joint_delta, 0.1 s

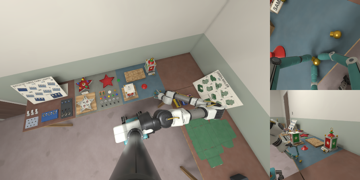R joints 102 101 -147 127 -163 29 61, 340 -387 15, 60 7 -79, -79 -9 -61, 18, tips 0 -16 200, 14 6 200, -14 6 200. Torso joints 423. Base. Camera 33 -26 1142, 35 -10 -93, -28 -96 -1

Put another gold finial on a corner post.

R501499498498499499502498t500501500i498501500m502501500
